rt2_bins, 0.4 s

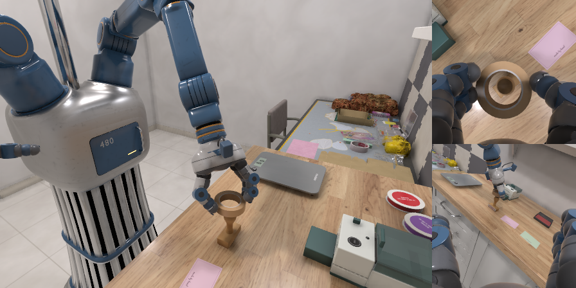R 309 -318 219, 81 58 -7, 57 -76 30, 115, tips 0 -72 116, 15 70 117, -15 70 117. L 637 -94 115, 49 -27 -83, -60 -80 -9, 54, tips 0 39 116, 15 -33 117, -16 -41 118. Camera 808 -429 412, -46 77 -43, 86 52 0

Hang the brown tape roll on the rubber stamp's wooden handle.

0 128 128 128 128 128 128 0 128 128 128 128 128 128 128 128 128 129 128 122 128 128 128 169 128 128 128 128 128 128 128 128 128
